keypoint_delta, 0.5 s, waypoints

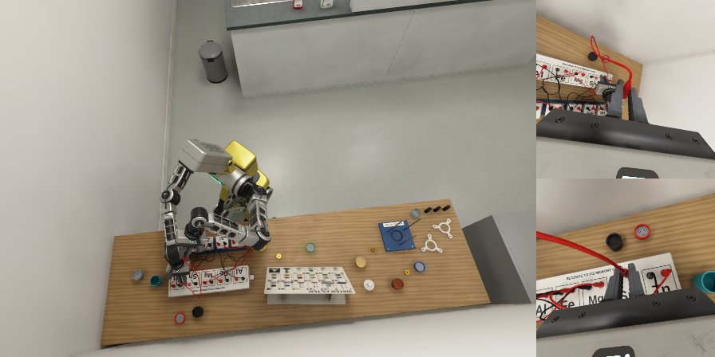R -512 1525 120, 7 76 -64, -99 0 -10, 11. L -398 1150 197, -44 73 -53, -84 -54 -4, 11. Base. Camera 2467, -5 91 42, 100 5 0

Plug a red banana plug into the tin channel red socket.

R501534500489500499510500502 L508535501520516504503503505 B500500500
